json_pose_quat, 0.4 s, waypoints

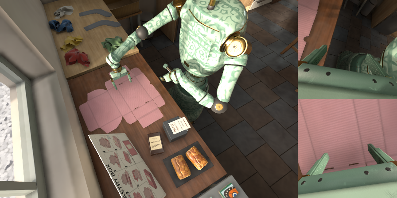R 624 -130 52, 0 34 -94, 100 3 1, 110. L 302 -19 80, -18 -69 -70, -98 3 21, 110. Base. Camera 762 554 950, -23 -45 -86, -87 50 -4
{"right": {"position": [0.624, -0.130, 0.052], "rotation": [0.121, -0.686, -0.707, -0.123], "gripper": 0.110}, "left": {"position": [0.302, -0.019, 0.080], "rotation": [0.339, 0.670, -0.634, 0.189], "gripper": 0.110}, "base": [0.000, 0.000, 0.000]}

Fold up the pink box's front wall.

{"right": {"position": [0.624, -0.132, 0.042], "gripper": 0.090}, "left": {"position": [0.320, -0.014, 0.074], "rotation": [0.232, 0.689, -0.663, 0.176], "gripper": 0.100}}
